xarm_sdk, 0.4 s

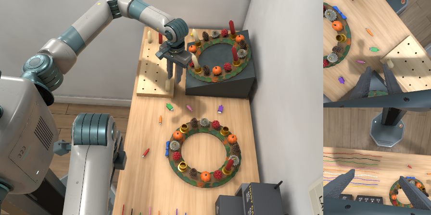R 412 -101 378, 0 0 -100, 0 100 0, 128. L 514 456 173, 1 0 -100, -87 49 -1, 33. Base. Camera 578 -341 1091, -9 57 -82, 99 14 -1
right.set_servo_cartesian([412.0, -100.8, 377.8, -180.0, -0.2, -179.9])
right.set_gripper_position(850)
left.set_servo_cartesian([514.2, 456.2, 172.9, -179.6, 0.1, -119.5])
left.set_gripper_position(220)
base.move(0.0, 0.0, 0.0)

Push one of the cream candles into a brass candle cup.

right.set_servo_cartesian([412.3, -101.0, 377.7, -180.0, -0.2, -180.0])
left.set_servo_cartesian([478.6, 501.1, 130.8, -180.0, 0.1, -119.5])
base.move(-0.2, 0.2, 0.0)
